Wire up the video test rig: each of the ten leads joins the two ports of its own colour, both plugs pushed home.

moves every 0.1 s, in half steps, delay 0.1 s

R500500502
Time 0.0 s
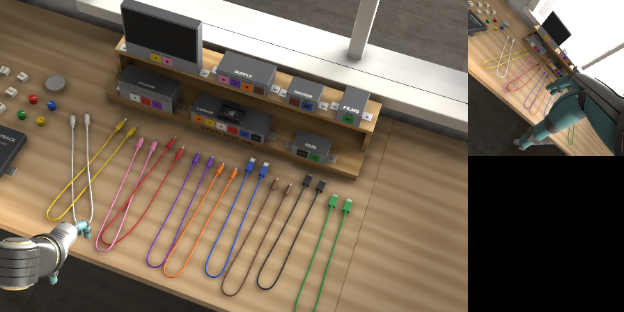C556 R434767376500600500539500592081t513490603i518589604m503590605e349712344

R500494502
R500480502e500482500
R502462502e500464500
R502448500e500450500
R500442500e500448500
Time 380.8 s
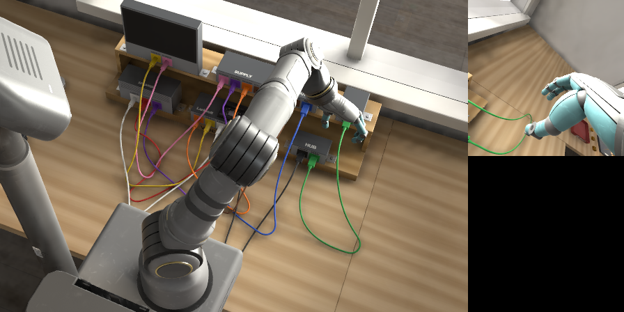C556 R565772451504600503589498454055t513505605i520573605m506573605e509703390

hold
hold
hold
hold
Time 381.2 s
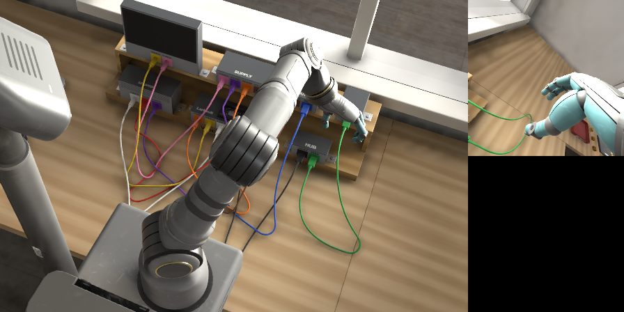C556 R565772451504600503589498454055t513505605i520573605m506573605e509703390

done
